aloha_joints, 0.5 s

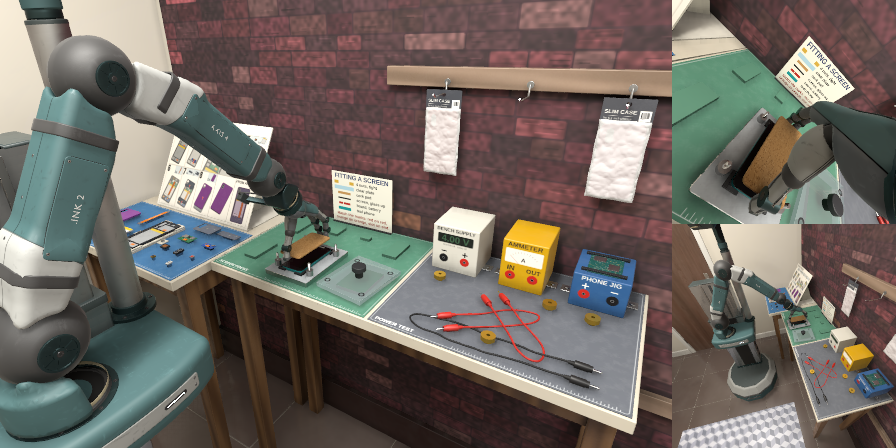R joints -91 21 113 8 0, 39 555 56, 0 2 -100, -1 100 2, 96, tips 15 -20 119, 21 112 121, 4 112 123. Torso joints 475. Base. Camera 648 -136 533, -54 73 -42, 81 58 -4
[-1.582, 0.369, 1.969, 0.142, 0.003, 1.00, 0.015, -0.020, 0.119, 0.021, 0.112, 0.121, 0.004, 0.112, 0.123, 0.475, 0.000, 0.000, 0.000]

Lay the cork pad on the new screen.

[-1.585, 0.430, 1.973, 0.076, 0.006, 1.00, 0.015, -0.017, 0.119, 0.021, 0.109, 0.122, 0.004, 0.111, 0.123, 0.475, 0.000, 0.000, 0.000]
